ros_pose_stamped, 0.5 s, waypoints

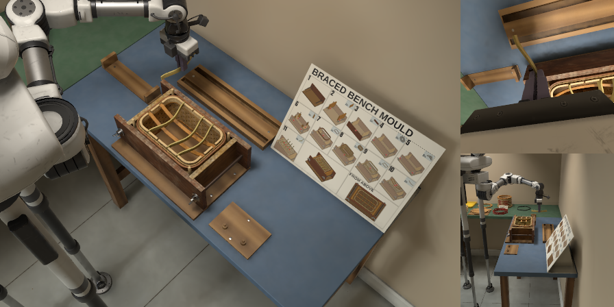R 671 215 188, 1 0 -100, 23 -97 0, 3. Base. Camera 219 -701 1264, 30 45 -84, 82 -57 -1
pose: {position: {x: 0.6705, y: 0.2147, z: 0.1882}, orientation: {x: -0.993, y: -0.116, z: -0.005, w: 0.002}}
gripper: {position: 0.0032}
base: {forward: 0.0000, left: 0.0000, turn_left: 0.000}

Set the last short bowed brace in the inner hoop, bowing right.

pose: {position: {x: 0.5908, y: 0.0996, z: 0.1882}, orientation: {x: -0.992, y: -0.124, z: -0.002, w: -0.002}}
gripper: {position: 0.0002}
